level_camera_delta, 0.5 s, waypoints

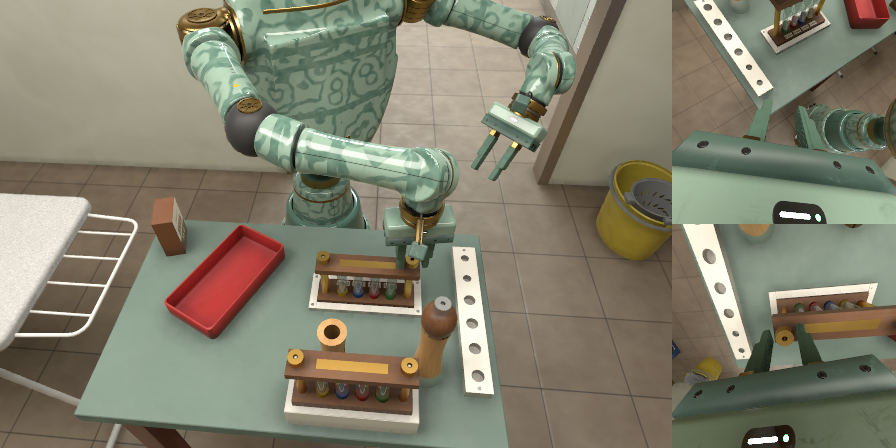R 118 671 504, 0 100 0, -100 0 -6, 33. L 283 635 702, -50 77 -41, -63 0 77, 33. Base. Camera 808, -2 75 66, 100 3 0

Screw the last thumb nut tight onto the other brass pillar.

R500500500501377500500 L500500500 B500500500
